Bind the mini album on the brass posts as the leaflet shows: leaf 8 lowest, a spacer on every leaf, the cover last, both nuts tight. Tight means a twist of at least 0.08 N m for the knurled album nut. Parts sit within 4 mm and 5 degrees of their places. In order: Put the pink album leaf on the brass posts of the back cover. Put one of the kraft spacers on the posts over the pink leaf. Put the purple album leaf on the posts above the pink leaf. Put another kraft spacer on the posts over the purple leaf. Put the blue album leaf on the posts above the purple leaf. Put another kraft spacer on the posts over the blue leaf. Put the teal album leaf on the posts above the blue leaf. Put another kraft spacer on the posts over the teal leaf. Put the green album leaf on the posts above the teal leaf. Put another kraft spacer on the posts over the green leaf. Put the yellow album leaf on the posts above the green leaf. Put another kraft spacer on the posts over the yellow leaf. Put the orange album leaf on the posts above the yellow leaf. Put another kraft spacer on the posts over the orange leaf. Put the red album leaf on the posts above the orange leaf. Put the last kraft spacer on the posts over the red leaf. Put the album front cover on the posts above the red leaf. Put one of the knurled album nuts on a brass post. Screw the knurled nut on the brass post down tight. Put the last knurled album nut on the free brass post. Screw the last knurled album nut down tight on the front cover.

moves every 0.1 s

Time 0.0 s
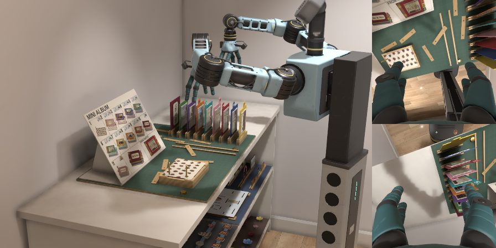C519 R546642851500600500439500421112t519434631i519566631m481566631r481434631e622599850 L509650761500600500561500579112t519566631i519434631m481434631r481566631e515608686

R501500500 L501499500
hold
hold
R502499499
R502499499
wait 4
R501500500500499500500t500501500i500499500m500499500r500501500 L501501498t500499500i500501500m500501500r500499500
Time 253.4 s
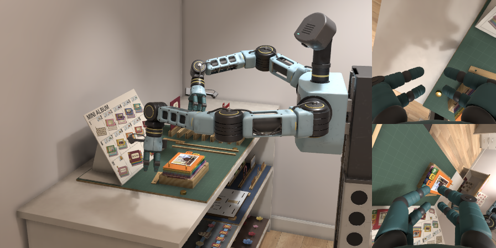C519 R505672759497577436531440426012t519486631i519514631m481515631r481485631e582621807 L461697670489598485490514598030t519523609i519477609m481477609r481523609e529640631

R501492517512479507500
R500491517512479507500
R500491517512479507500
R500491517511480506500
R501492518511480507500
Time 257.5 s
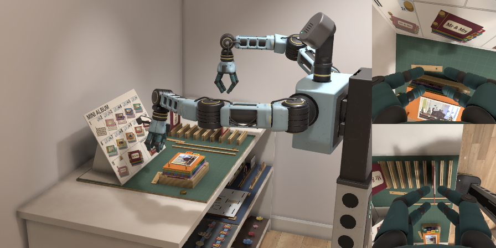C519 R540660821500600500593500464012t519486631i519514631m481515631r481485631e616610809 L463697720484598489519514597030t519523609i519477609m481477609r481523609e516640663

R500517498 L501517498
R501521498 L501521498
R501519498 L501518499
R501512499 L501511499
L502505499
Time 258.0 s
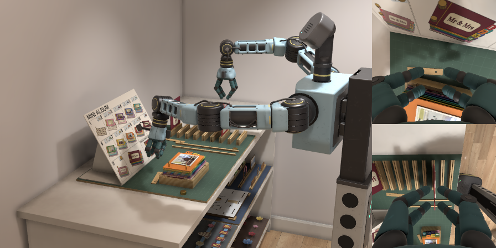C519 R540668821500600500593500464012t519486631i519514631m481515631r481485631e616612810 L462704719484598489519514597030t519523609i519477609m481477609r481523609e516643663

hold
hold
hold
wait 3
L501499500
hold
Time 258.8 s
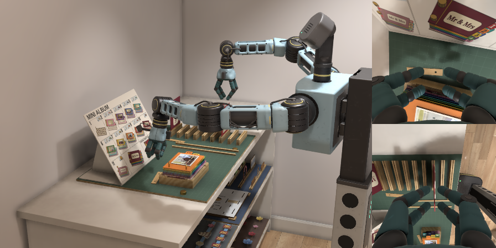C519 R540668821500600500593500464012t519486631i519514631m481515631r481485631e616612810 L463705720484598489519514597030t519523609i519477609m481477609r481523609e516643663

hold
hold
L501510500
L501521500500499500500
L501531500
L502535500
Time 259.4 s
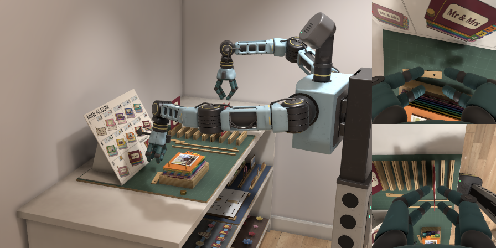C519 R540668821500600500593500464012t519486631i519514631m481515631r481485631e616612810 L463710720484598488518514597030t519523609i519477609m481477609r481523609e517646665

L501530500
L502523499
L501515499
L501509499
L501505499
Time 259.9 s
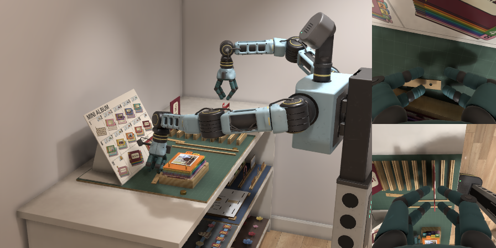C519 R540668821500600500593500464012t519486631i519514631m481515631r481485631e617612810 L462720720484598488518515597030t519523609i519477609m481477609r481523609e518650667

hold
hold
hold
Lr500501501
hold
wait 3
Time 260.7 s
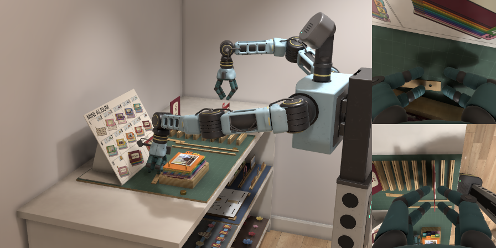C519 R540668821500600500593500464012t519486631i519514631m481515631r481485631e616612810 L463721720484598489518514597030t519523609i519477609m481477609r481523609e518651667

hold
L500499491
L499499484
L497499478r500501501
L497500476r500501501
L496500476
